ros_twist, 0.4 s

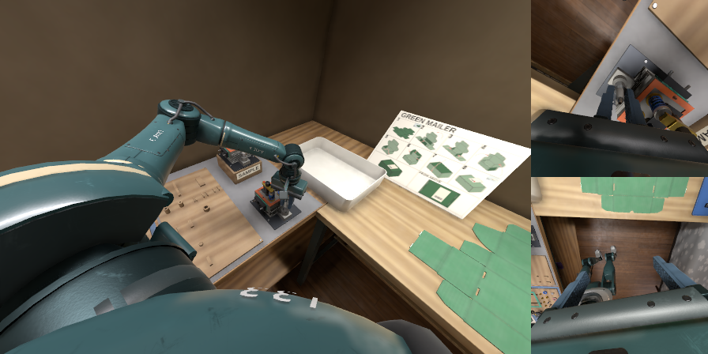R 367 -310 493, 0 0 -100, 0 -100 0, 110. L 471 248 74, 0 0 -100, -12 99 0, 19. Base. Head 38 42. Camera 95 51 580, 58 46 -67, 62 -79 0

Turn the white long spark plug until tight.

right_twist: {linear: {x: 0.000, y: 0.000, z: 0.000}, angular: {x: 0.00, y: 0.00, z: 0.00}}
right_gripper: {position: 0.110}
left_twist: {linear: {x: 0.002, y: 0.001, z: 0.001}, angular: {x: 0.00, y: 0.00, z: 2.14}}
left_gripper: {position: 0.019}
cmd_vel: {linear: {x: 0.000, y: 0.000}, angular: {z: 0.000}}
head: {pan: 0.00, tilt: 0.00}
